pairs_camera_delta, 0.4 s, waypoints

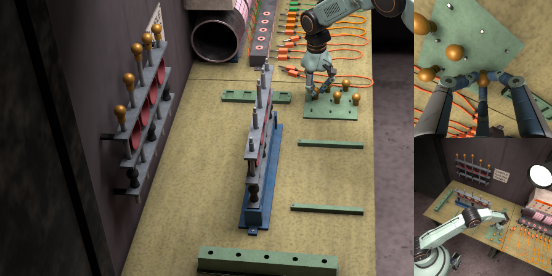R 345 -154 2182, 9 77 63, -99 1 12, 19, tips 0 -16 146, 15 8 146, -16 9 146. Base. Camera 1319, -8 -78 -63

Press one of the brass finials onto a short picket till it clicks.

position x=-14 y=-22 z=-52 rotation rx=+0.0 ry=+0.5 rz=+0.8 grip=-15 thumb thumb_x=+0 thumb_y=+18 thumb_z=-10 index index_x=-26 index_y=-13 index_z=-16 middle middle_x=+24 middle_y=-14 middle_z=-16 | base forward=+0 left=+0 turn_left=+0.0
